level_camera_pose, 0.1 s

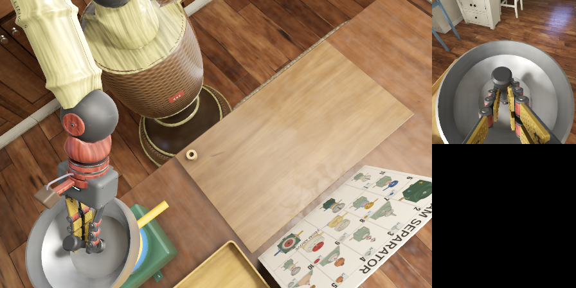R -320 608 28, -30 72 -63, -89 2 45, 12. Camera 939, -10 94 34, 99 11 0
R420652257470572437411502545012

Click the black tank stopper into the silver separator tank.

R420655257471573438411502545000
